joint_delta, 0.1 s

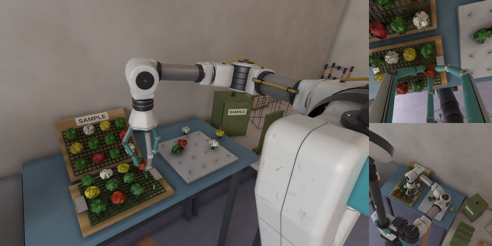R joints 90 15 -84 92 -94 94 27, 471 86 898, 0 1 -100, -64 -77 0, 30, tips 0 -23 199, 19 10 199, -17 10 199. Torso joints 303. Base. Camera -32 310 1345, 71 -53 -47, -57 -82 6

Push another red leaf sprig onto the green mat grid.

R499500497500498501500485t500507498i490494497m510494497
